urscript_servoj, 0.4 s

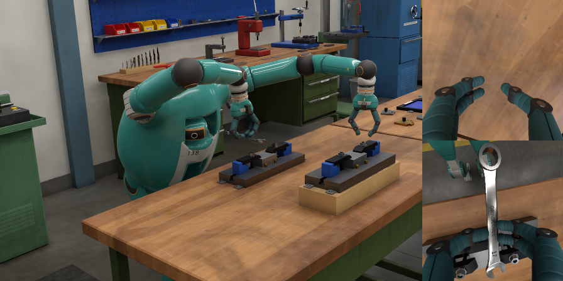R joints 139 41 -85 122 107 -70 27, 324 54 99, 3 13 -99, 14 98 13, 11, tips 0 -14 128, 12 14 131, -12 14 131. L joints 114 77 -83 67 -77 90 -142, 601 413 80, 0 -1 -100, -92 -39 0, 28, tips 0 23 145, 12 -22 146, -12 -22 147. Torso joints 384. Base. Camera 1601 -1388 665, -68 67 -28, 71 70 -5
servoj([2.4214, 0.7170, -1.4771, 2.1268, 1.8733, -1.2174, 0.4635]) # right
rq_move(232) # right
set_thumb([0.000, -0.014, 0.128]) # right
set_index([0.012, 0.014, 0.131]) # right
set_middle([-0.012, 0.014, 0.131]) # right
servoj([1.9814, 1.3487, -1.4560, 1.1738, -1.3495, 1.5742, -2.4789]) # left
rq_move(199) # left
set_thumb([0.000, 0.023, 0.145]) # left
set_index([0.012, -0.022, 0.146]) # left
set_middle([-0.012, -0.022, 0.147]) # left
set_torso([0.384])
set_base([0.000, 0.000, 0.0000])

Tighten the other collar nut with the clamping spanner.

servoj([2.3795, 0.6544, -1.4455, 2.0729, 1.8688, -1.2398, 0.2277]) # right
rq_move(255) # right
set_thumb([0.000, -0.003, 0.121]) # right
set_index([0.012, 0.003, 0.123]) # right
set_middle([-0.012, 0.005, 0.126]) # right
rq_move(198) # left
set_index([0.012, -0.021, 0.146]) # left
